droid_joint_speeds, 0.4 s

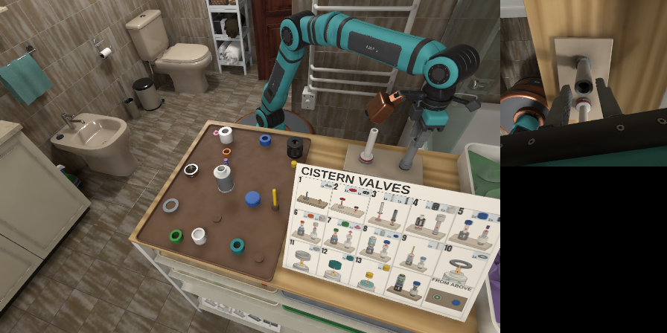R joints -24 20 68 0 92 130, 785 320 148, 0 0 -100, 96 -28 0, 36. Base. Camera 1304 -191 737, -67 2 -74, 15 98 -11

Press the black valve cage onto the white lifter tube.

[0.13, -0.20, 0.13, 0.00, 0.07, -0.67, 0.67, 0.000, 0.000, 0.000]
